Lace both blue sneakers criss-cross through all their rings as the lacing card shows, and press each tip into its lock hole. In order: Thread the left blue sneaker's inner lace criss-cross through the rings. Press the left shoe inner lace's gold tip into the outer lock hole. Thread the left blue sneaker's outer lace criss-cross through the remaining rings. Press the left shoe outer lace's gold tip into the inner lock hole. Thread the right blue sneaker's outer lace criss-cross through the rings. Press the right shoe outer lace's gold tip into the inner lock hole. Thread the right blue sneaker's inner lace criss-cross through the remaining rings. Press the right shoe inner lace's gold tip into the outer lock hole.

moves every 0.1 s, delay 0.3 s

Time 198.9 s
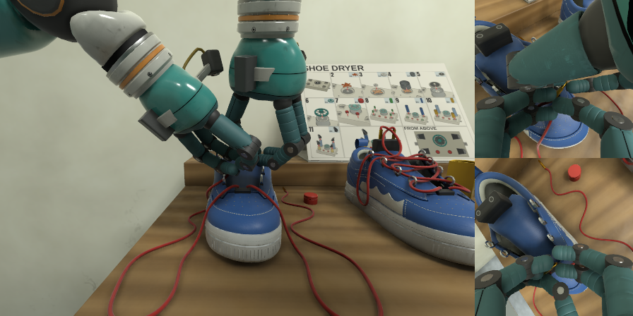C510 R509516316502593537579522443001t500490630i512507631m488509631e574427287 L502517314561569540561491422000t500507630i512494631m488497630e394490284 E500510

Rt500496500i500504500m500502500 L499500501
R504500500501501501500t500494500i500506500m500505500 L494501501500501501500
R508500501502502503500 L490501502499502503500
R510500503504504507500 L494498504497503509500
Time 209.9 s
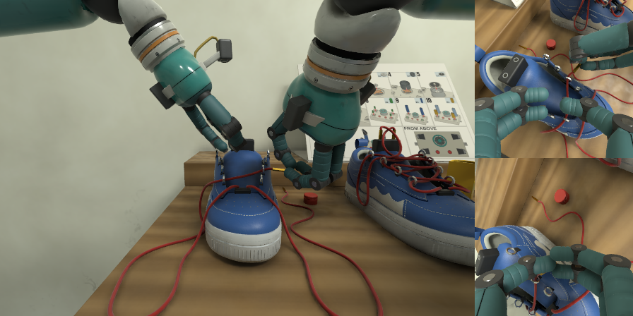C510 R521522321492579561554555436000t500493628i512504629m488505630e600472291 L499512324555579527537506407012t500515629i512486631m488486630e397481288 E500510

R502491499490494497500 L511502495500493501500
R501489499488492496500 L513503494500491501500
R501487500487491496500e500483498 L514503494501490501500
R501488499488492497500 L513503494501491501500
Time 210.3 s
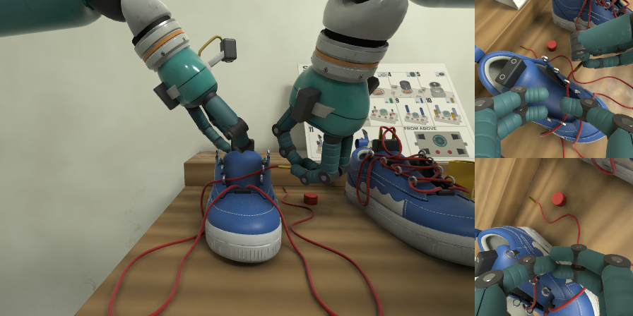C510 R523520320492583555557549435000t500493628i512504629m488505630e603470289 L501512323554578531542506409012t500515629i512486631m488486630e398481288 E500510

R500492499493495498500 L508501496
R500497500497498499500 L503499499500498500500
hold
hold
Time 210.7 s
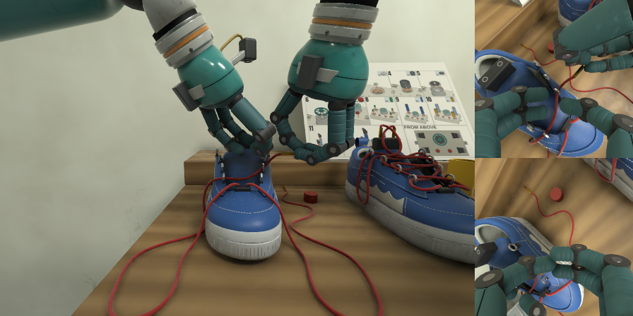C510 R524515320491592539567535435000t500493628i512504629m488505630e603463288 L507513321549579538553508416012t500515629i512486631m488486630e405481292 E500510

L509500497498501499500t500498500i500502500m500502500e507498503
L518501495496502497500i500502499m500501499e512500505
L519502495496502497500i500502500m500502500
L515503497497501498500t500498500i500501500m500501500
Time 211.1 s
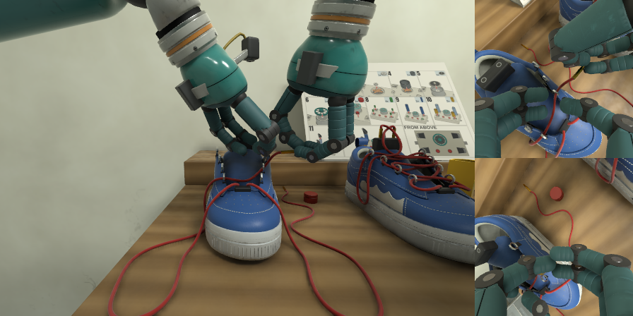C510 R524515320491592538568533435000t500493628i512504629m488505630e603463288 L507513321548579538554507416012t500515629i512486631m488486630e406481293 E500510

L511504499t500499501m500501501
L507505501t500499500i500501500m500501500
L504503501t500501500
hold
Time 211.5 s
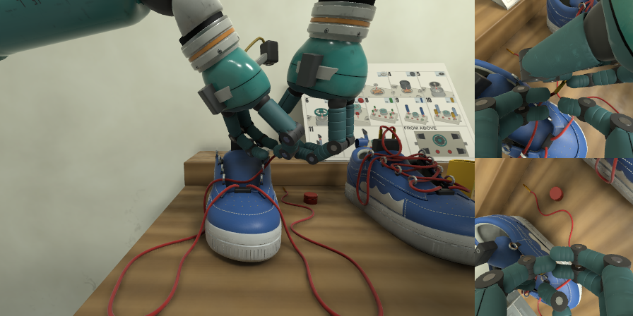C510 R524515320491592538568533435000t500493628i512504629m488505630e603463288 L515514319552579533552501415008t500513629i512488630m488488630e411483295 E500510

L500500500
hold
Lt500496500i500504500m500504500
Lt500495500i500505500
Lt500495500m500504500
Lt500496500i500505500m500505500
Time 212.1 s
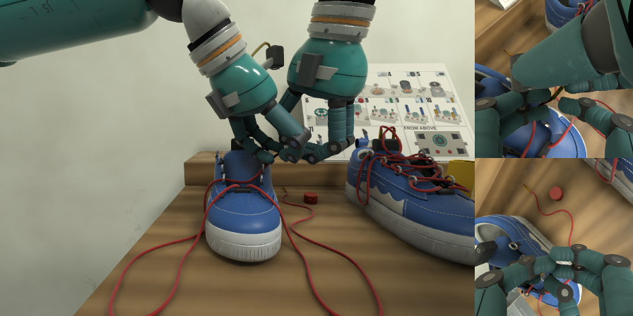C510 R524515320491592538568533435000t500493628i512504629m488505630e603463288 L516515319552579533552501415008t500513629i512489630m488488630e413484296 E500510

Lt500496500i500505500
Lt500496500i500499500m500505500
Lt500501499i500499499m500505500
Lt500499499i500502499m500499500
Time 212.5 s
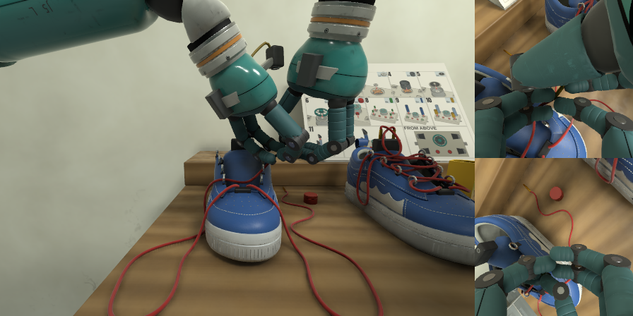C510 R524515320491592538568533435000t500493628i512504629m488505630e603463288 L516515319552579533552501415000t500508629i512493631m488493630e413484296 E500510

Lt500497498i500504499m500500499
Ri500499500m500499499 Lt500495497i500506498m500501498
Rt500501500m500499500
Rt500499500i500501500m500501500
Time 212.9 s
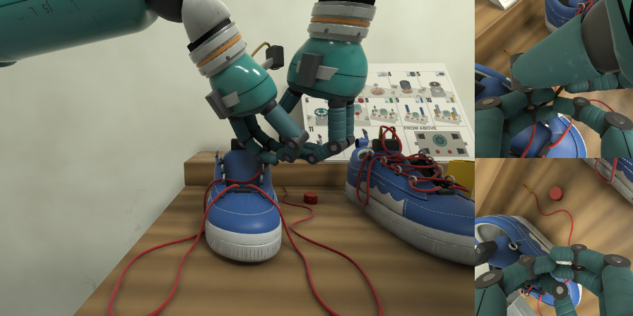C510 R524515320491592538568533435000t500493628i512504629m488505630e603463288 L516515319552579533552501415000t500508630i512493631m488497631e413484296 E500510

Rt500497500i500503500m500502500
Rt500496500i500504500m500504500
Rt500495500i500505500m500505500
Rt500498500
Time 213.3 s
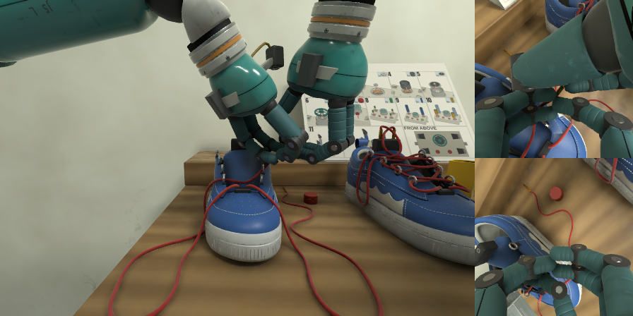C510 R524515320491592538568533435000t500493629i512504629m488505630e603463288 L516515319552579533552501415000t500507630i512494631m488497629e413484296 E500510

Rt500499500i500502500
Rt500497500i500504500m500504500 L499500500
R501499500t500494501i500507501m500507501 L491500501499500500500
R500498501501499500500m500506500 L480499503498499501500
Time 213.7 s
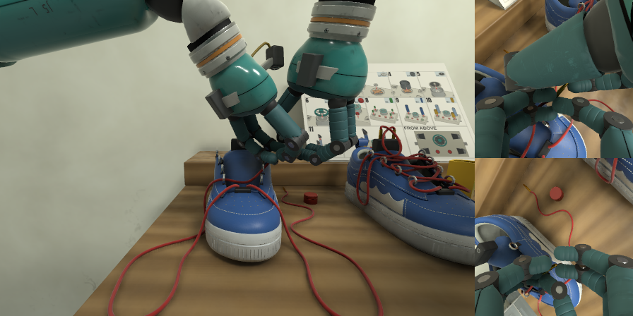C510 R524515320491592538568533435003t500489629i512509629m488509630e603463288 L516515319552579533552501415000t500507630i512494631m488497629e413484296 E500510

R490496506503497501500m500504500 L466497504495497502500
R478494510505495501500t500498500 L456495505492494502500
R473493511506495501500i500501500 L452494506491493503500
R472492512506495502500 L450494507491493503500
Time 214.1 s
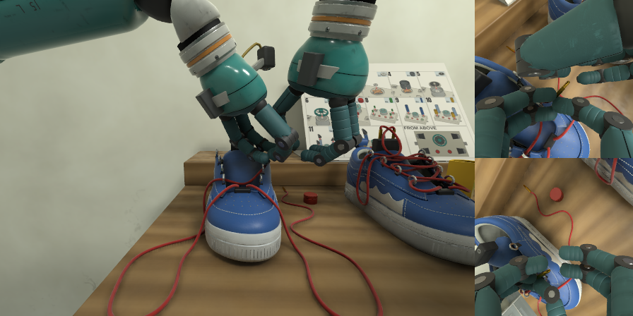C510 R524515320491592538569534435014t500484629i512515630m488515631e603463288 L512515320551580532553500415000t500507630i512494631m488497629e409483294 E500510

R473492512505495502500 L451494506491494503500
R474492511505495502500 L452494506490493504500
R476493510505495501500 L459495506491494504500
R479494509505496501500 L471497506493495503500
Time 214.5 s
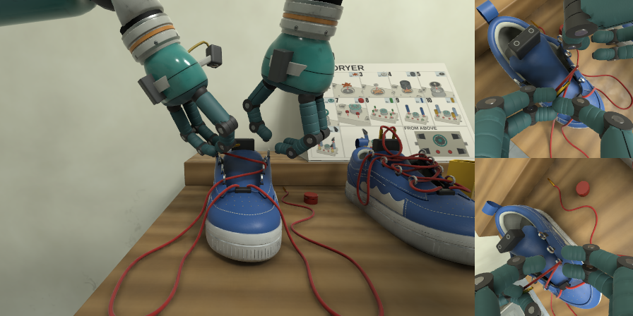C510 R513512325486589544572540443017t500482629i512516630m488517630e596463292 L492513322546585526561492421000t500507630i512495631m488497629e395479287 E500510

R488497506 L499502504496497502500
R496500502501499501500 L523506503
R500504502 L529510503e521504517
R499507503 L522512504
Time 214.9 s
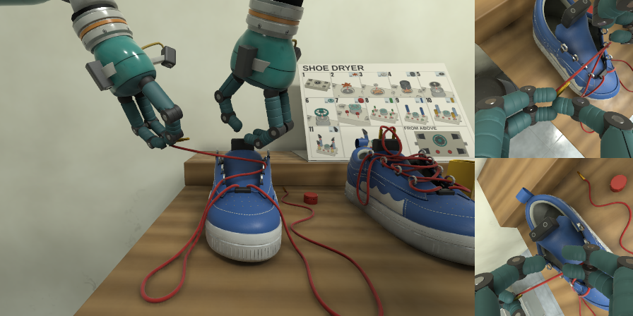C510 R502509329481585549575545452017t500482629i512516630m488517630e588463296 L474511324540590519568485428000t500507630i512495631m488497629e387475280 E500510

R495511504 L511514504
R494513505 L503515503
R497509503 L500509502
hold
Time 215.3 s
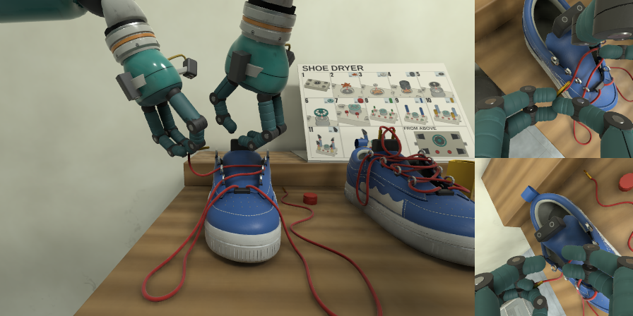C510 R501510331480584550575546453017t500482629i512516630m488517630e587465296 L484515326539590518569485429000t500507630i512495631m488497629e394477286 E500510

R500500500
hold
hold
L500502501501501499500
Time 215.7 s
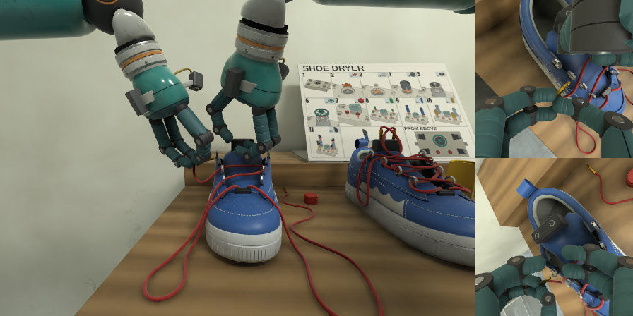C510 R500514332480584550575546453017t500482629i512516630m488517630e586467297 L485519327539590518569485429000t500507630i512495631m488497629e395479286 E500510

L501503502501503498500
L501503503502504498500
L501502503502503498500
R498503498501502499500 L501501502501502499500
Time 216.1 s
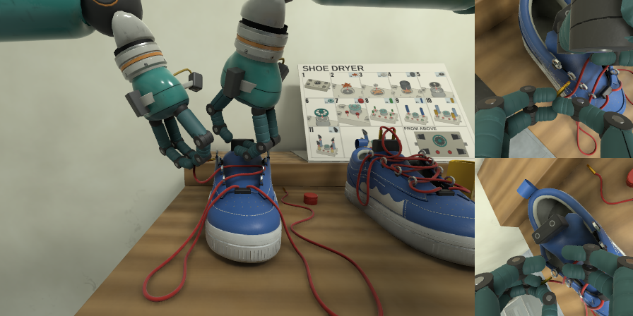C510 R499514332480584550575546453017t500482629i512516630m488517630e586467297 L485520327540590519568485428000t500507630i512495631m488497629e395480286 E500510

R497505497502504499500t500505500i500496500m500496500
R498506495501503499500m500495500 L503500500
R499506494t500505500i500495500e497499501 L506500500
R499505495t500500499i500499500m500499500 L508499500
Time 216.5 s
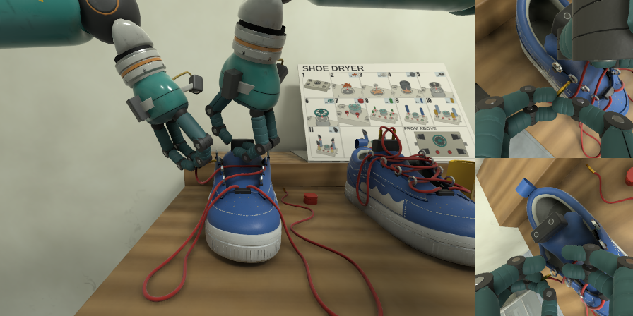C510 R499515331482584551575546452017t500482629i512516630m488517630e585467297 L485520328542589519564485425000t500507630i512495631m488497629e394481286 E500510

R499504497t500502499i500498499m500498499 L508499499
R497504499t500499500i500499500m500499500 L507498500
R497504500t500501499m500498499 L506499500
R497503501t500501501i500499501m500499501 L504499500
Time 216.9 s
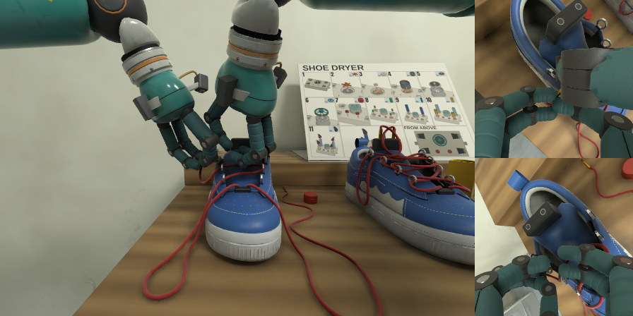C510 R498516329483584552574546451009t500487629i512512630m488512630e583467298 L488520328542589518564485425000t500507630i512495631m488497629e396481287 E500510

R496503501t500501500i500499500m500499500
Rt500503499i500498499m500498499
R499501500t500500501i500499500m500500501 L500500500
Ri500500501m500500501
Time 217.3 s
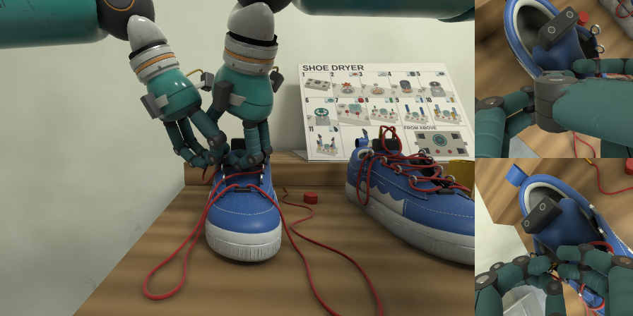C510 R497518330483584552574546450006t500488629i512511630m488511630e582468298 L490519328542589518564485425000t500507630i512495631m488497629e398481288 E500510

Rt500499501i500501501
hold
Rt500504500i500496500m500495500
Rt500505500i500495500
Rt500505500i500495500m500494500
Rt500504500i500495500m500494500
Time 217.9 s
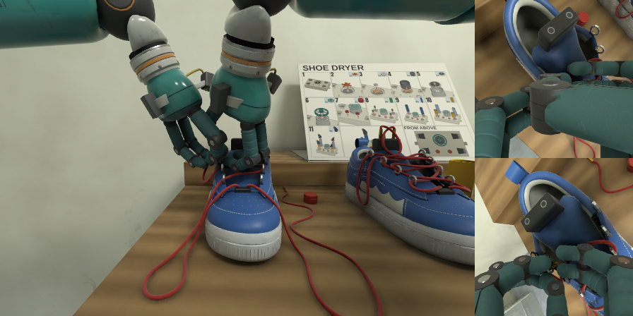C510 R497518330483584552574546450005t500488629i512511631m488511631e582468298 L490519328542589519564485425000t500507630i512495631m488497629e398481288 E500510

Rt500504500i500495500m500499499
Rt500499500i500495500
Rt500502498i500498498m500496498
Rt500503497i500498497m500494497
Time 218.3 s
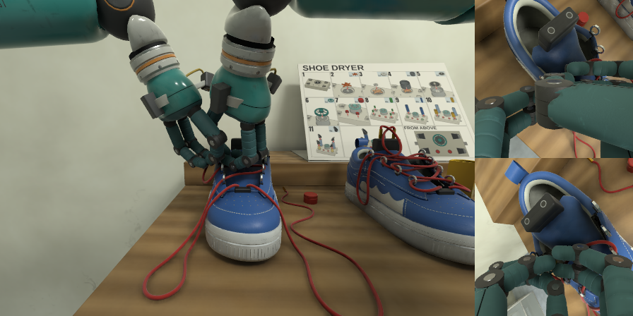C510 R497518329483584552574546450000t500493630i512505631m488505632e582468298 L490519328542589519564485425000t500507630i512494631m488497629e398481288 E500510

hold
Ri500498499m500495498 Lt500497498i500503498m500501500
Lt500499498i500502498m500499500
Rt500503498m500496498 Lt500502499i500498499m500496501
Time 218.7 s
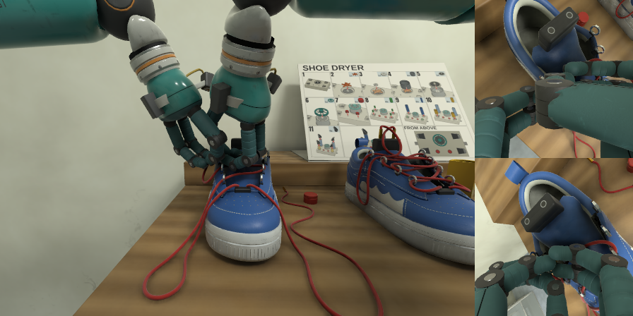C510 R497518330483584552574545450000t500493630i512503630m488505631e582468298 L490519328542589519564485425000t500507630i512494631m488497629e398481288 E500510

Rt500502499i500499500 Lt500504500i500496500m500493501
Lt500504500i500495500
hold
Ri500499499 Li500498500
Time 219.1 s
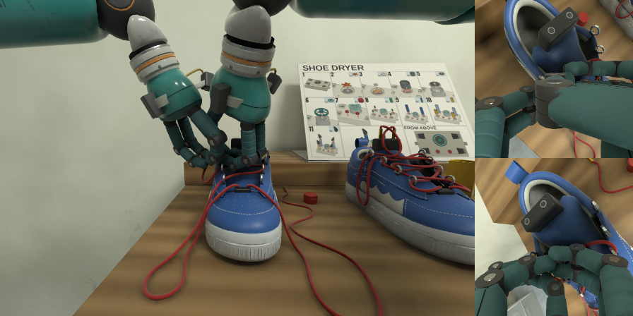C510 R497518330483584552574545450000t500493630i512503630m488504631e582468298 L490519328542589519564485425000t500507629i512494630m488496630e398481288 E500510

L497496498
L494493497501500499500t500504500i500496500m500496500
R500500500500501498500 L494494498505500497500
R501500500500501495500 L494499498510500494500i500497500
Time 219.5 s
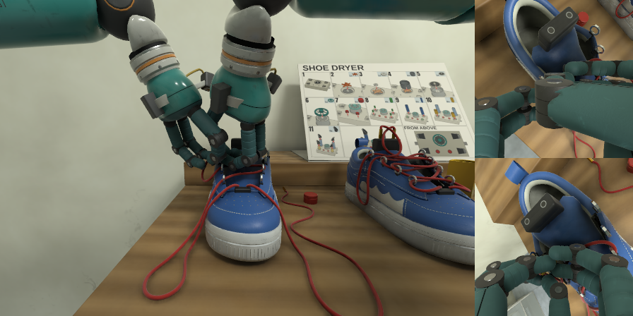C510 R497518330483584552574546450000t500493630i512503631m488504631e582468298 L490519328542589518564485425004t500511629i512489630m488490631e398481288 E500510

R501500500501501494500 L493502499513500492500
R500500500501501493500 L493502500515500491500
R500500500500502493500 L494502500515500491500
R501500500500502493500 L494503499515500491500
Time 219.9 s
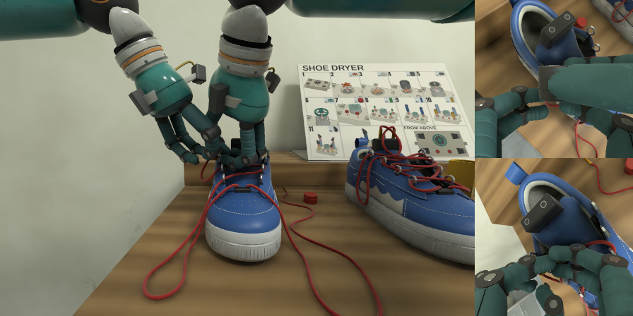C510 R497518330486584552575543450000t500493630i512503630m488504631e580467299 L488517327546585525564488424011t500515629i512486630m488486631e393481285 E500510

R501500500501501493500 L494504500515500491500
R501500500501501494500 L494504500514500492500
R500500500500501496500 L497502500509500495500e490505487
R500500500
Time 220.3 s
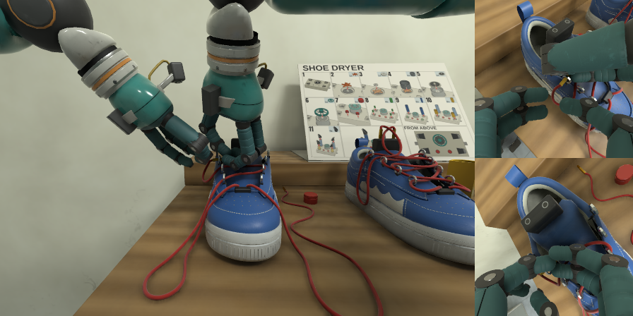C510 R497519330496585553578536449000t500493630i512503630m488504631e575466300 L485518327556571543563497422012t500515629i512486631m488486631e383485275 E500510

hold
L500500500500500500500
Rt500503498
R503500500t500504498i500498499m500496498
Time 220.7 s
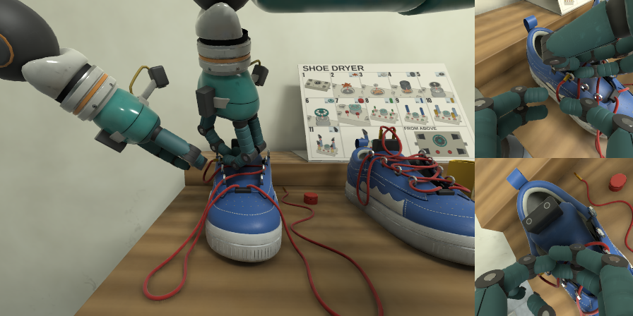C510 R498518330502585553579531448000t500493630i512503630m488504631e572464300 L484519327562560552562503422012t500515629i512486631m488486631e379488270 E500510

R507500499
R508499499
R508498499
R505495499
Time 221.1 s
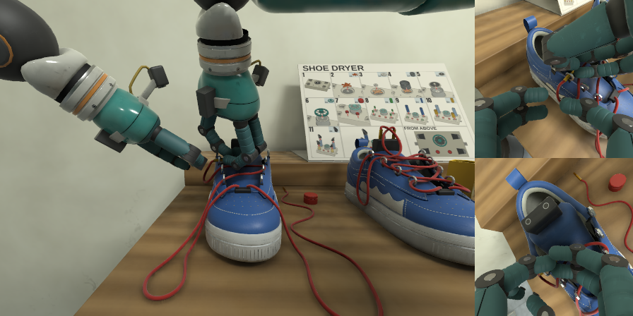C510 R498519329502585553579531448000t500493630i512503630m488504631e572465300 L484519327562560552562503422012t500515629i512486631m488486631e379488270 E500510

R502493499
R500494499
hold
hold
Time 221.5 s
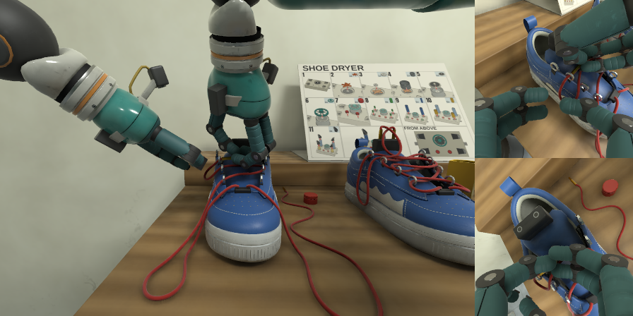C510 R501518329502585553579531448000t500494630i512503630m488504631e575464300 L484519327562560552562503422012t500515629i512486631m488486631e379488270 E500510

hold
R501502499
R502503499
R504502499
R505500500
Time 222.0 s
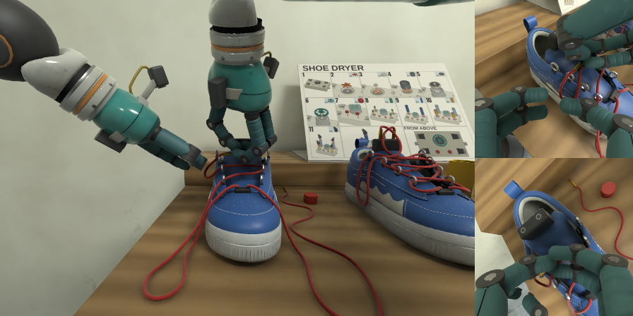C510 R501516329502585553579531448000t500494630i512503630m488504631e575463299 L484519327562560552562503422012t500515629i512486631m488486631e379488270 E500510

R506500500
R506500500
R505498499497500501500 L503497499499500502500
R503495498495500503500 L506493499499500505500
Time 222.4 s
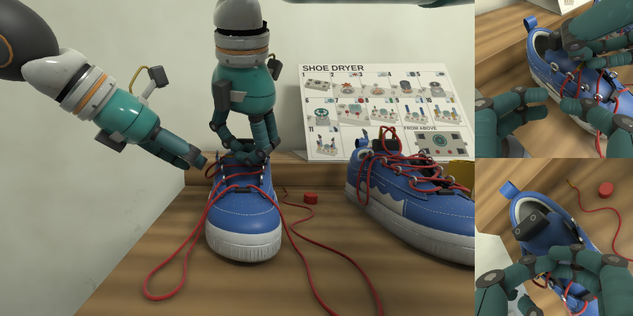C510 R503517328502585553579531448000t500494630i512503630m488504631e577463299 L484519327562560552562503422012t500515629i512486631m488486631e379488270 E500510

R503494498493500504500 L509489498498501507500
R502493497491500505500 L511488498497501508500
R501492497490500505500 L511487498497500509500
R502493498491500504500 L510488498497500508500
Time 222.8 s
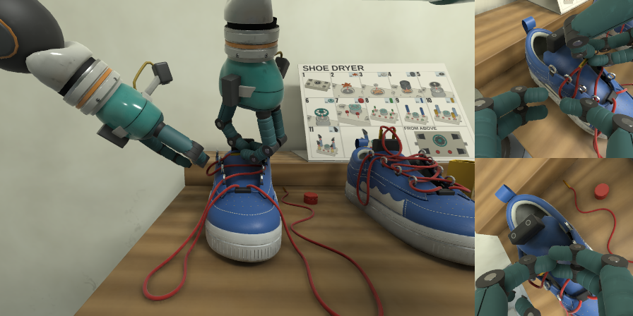C510 R505516328500587550579531447000t500494630i512503630m488504631e580463298 L485517327560562551562504422012t500515629i512486631m488486631e380487272 E500510

R501496499495500503500 L506492498498501505500
R500498499
L500500500
hold
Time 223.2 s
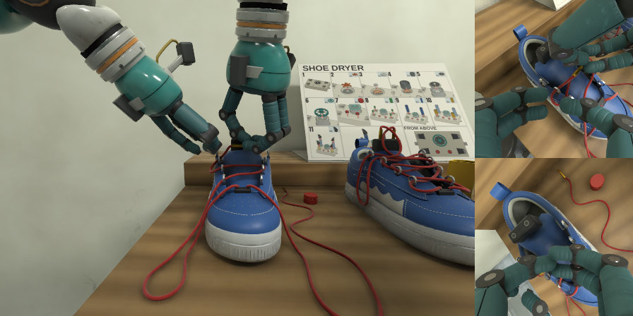C510 R506513326494592538577528443000t500494630i512503630m488504631e584463297 L489512326552571548561509421012t500515629i512486631m488486631e388483280 E500510

hold
hold
hold
L500500501
hold
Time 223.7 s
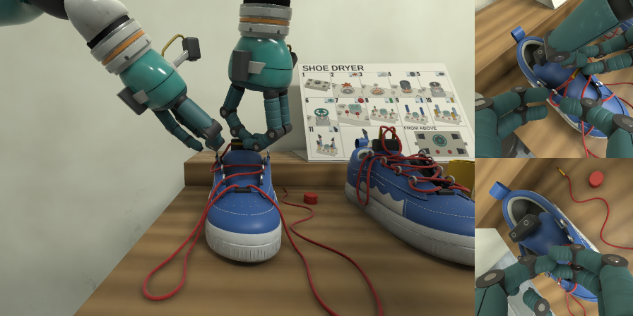C510 R506512326493593537576529442000t500494630i512503630m488504631e584463297 L490511326551572547560509421012t500515629i512486631m488486631e389482281 E500510

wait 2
L510499498496501499500t500498500i500501500m500501500
L519498496491502498500t500496499i500502499m500503499
L520499497491502498500t500498500i500501500m500501500
L515500499494502499500t500498499i500502499m500502499
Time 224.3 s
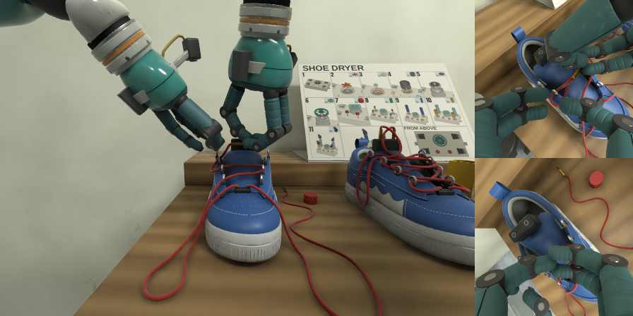C510 R506512326493593537576529442000t500494630i512503630m488504631e584463297 L490511326551572547560509421012t500515629i512486631m488486631e389482281 E500510

L510503500t500501501i500501500m500501500
L507505502499500500500t500499500
L504503502t500498499i500502499m500503499
Lt500500501i500500501m500500501
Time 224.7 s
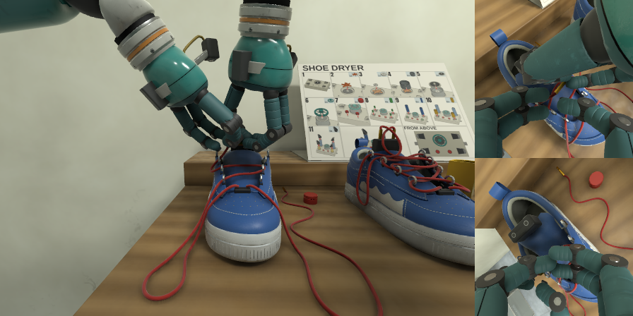C510 R506512326493593537576529442000t500494630i512503630m488504631e584463297 L497511325554576537558498419008t500512629i512487630m488488630e395483286 E500510

L500500500t500501501i500500501
Lm500499501
L500500500t500496500i500504500m500504500
Lt500495500i500505500m500505500
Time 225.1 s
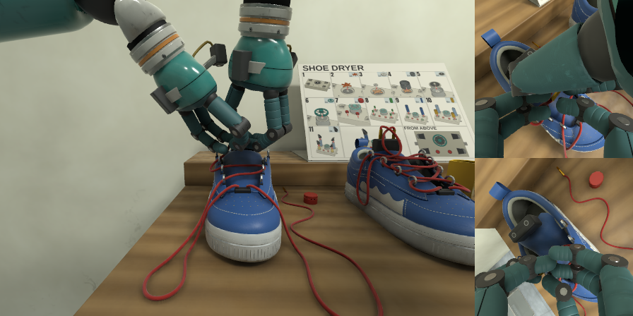C510 R506512326493593537576529442000t500494630i512503630m488504631e584463297 L499513325554576536558498419006t500512629i512488630m488489631e397483287 E500510

Lt500495500i500505500m500505500
Lt500496500i500505500m500505500
Lt500496500i500503500m500506500
Lt500501499i500500499
Lt500499498i500503498m500502498
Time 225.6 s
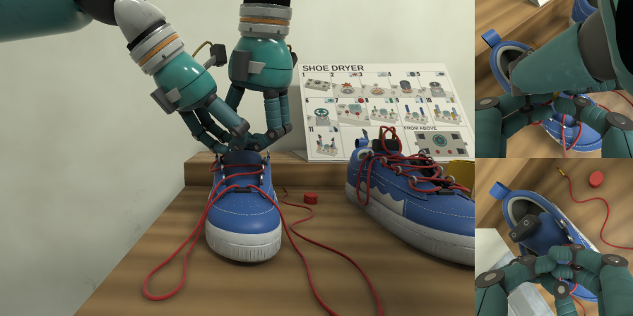C510 R506512326493593537576529442000t500494630i512503630m488504631e584463297 L499513325554576536558498419000t500508630i512491631m488493631e397484287 E500510

Lt500496497i500506497m500502497
Lm500502498
Rt500502498i500499499m500497498 Lt500497499i500503499m500501500
Rt500501500m500499500 Li500503499
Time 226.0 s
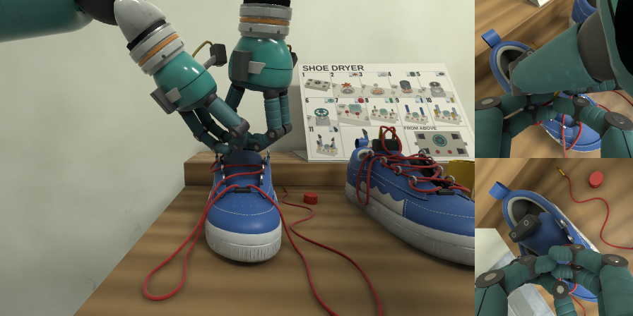C510 R506512326493593537576529442000t500494630i512503630m488504631e584463297 L499513325554576536558498419000t500508630i512492631m488497631e397484287 E500510

Rt500499500i500501500m500501500
Rt500498500i500502500m500502500
Rt500496500i500504500m500504500
Rt500495500i500505500m500505500
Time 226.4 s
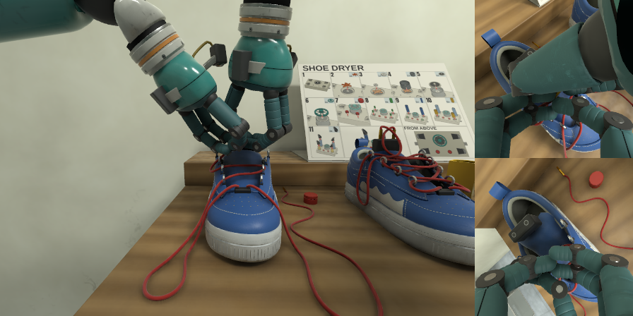C510 R506512326493593537576529442000t500494630i512503630m488504631e584463297 L499513325554576536558498419000t500507629i512493631m488497631e397484287 E500510

Rt500493500i500507500m500508500
Rt500493500m500505500
Rt500494500
hold
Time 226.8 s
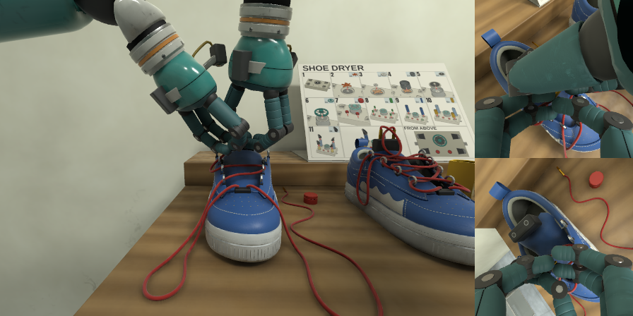C510 R506512326493593537576529442000t500491629i512507630m488507631e584463297 L499513325554576536558498419000t500507630i512493631m488497631e397484287 E500510

Rt500493500i500504500m500504499 L500500500
R504500501500499500500t500492500i500505500m500505499 L495500500499499501500
R508500502501497502500t500492501 L492500501498498502500
R512501505502494506500t500499501i500503500 L498499502495494504500
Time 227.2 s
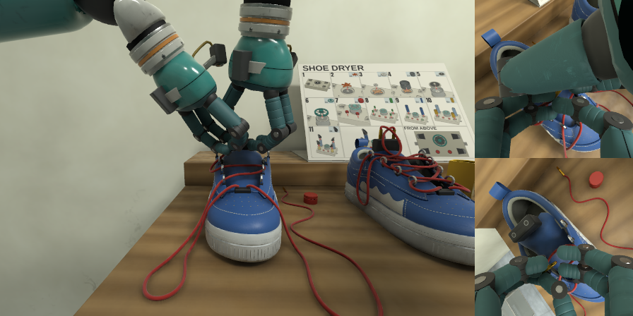C510 R506512326493593537576529442010t500485629i512512630m488512631e584463297 L499513325554576536558498419000t500507630i512493631m488497631e397484287 E500510

R515501509503491509500t500504500e534505486 L506497502492490507500
R517501511504490510500t500505500 L511497502490489510500
R516501511505489511500 L511497502490488510500
R515500511505488511500 L510496502490488510500
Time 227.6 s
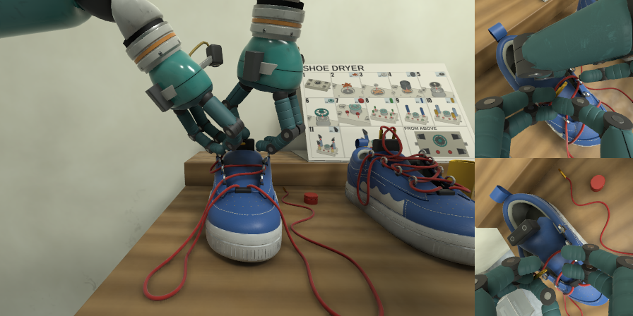C510 R509512327487592538578533447022t500477630i512516631m488516630e591464295 L497512326550579536562496422000t500507630i512494631m488497631e398482288 E500510

R515500511504489511500 L510497503490488510500
R516501511504489511500 L510497503490488509500
R516502512504489510500 L510498502491489509500
R511504511504491508500 L508500503493491508500
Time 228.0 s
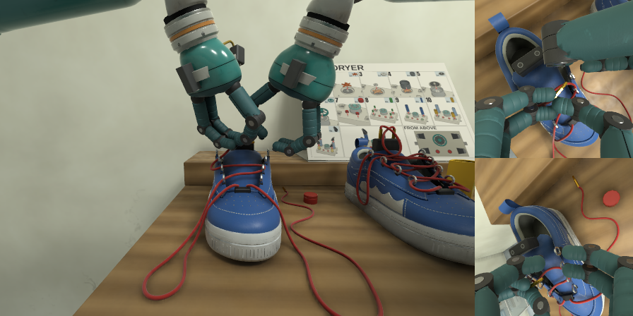C510 R515512332467586540579548462018t500482629i512517631m488517630e606468287 L501511327532590530575495434000t500507630i512494631m488497631e411476296 E500510

R505507509503494506500 L505505504495494505500
R500511508 L502511505497497502500
R496513506 L501513506
R496509503500500501500 L500509504
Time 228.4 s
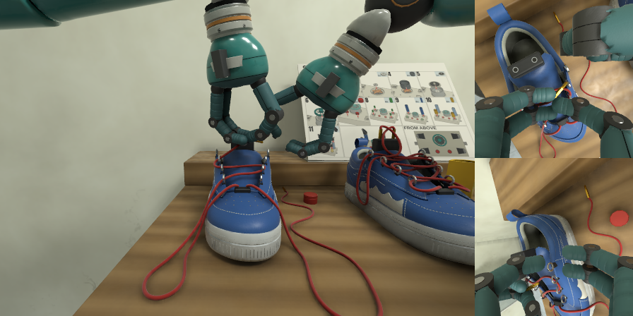C510 R520513337449577538576561477018t500482629i512517631m488517630e616472279 L505510328516596522585498448000t500507630i512494631m488497631e425472300 E500510

hold
hold
R500500500
L500500500501500500500
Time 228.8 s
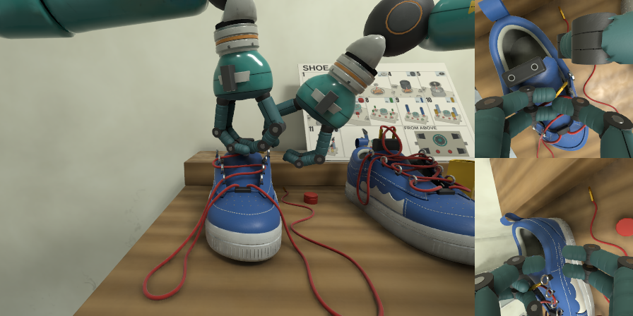C510 R520517339446575537574564480018t500482629i512517631m488517630e616475279 L506515330514597519587498451000t500507630i512494631m488497631e427474300 E500510

L501501501503502501500
L502502501505504501500
L502503502507504501500
L501503502507504501500
